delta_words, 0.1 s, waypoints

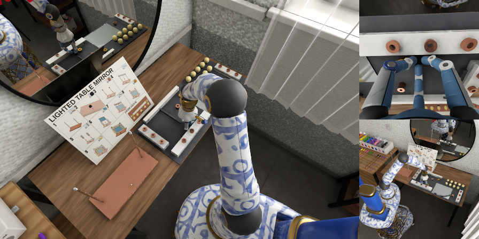R 40 868 488, 0 100 0, -93 0 -37, 10, tips 0 -14 147, 12 7 147, -10 5 145. Base. Camera 905, 0 86 51, 100 0 0

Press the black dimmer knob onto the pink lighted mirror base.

R left 16 down 1 near 12 tipaway 0 open 3t500500500i500500500m496504503 B500500500
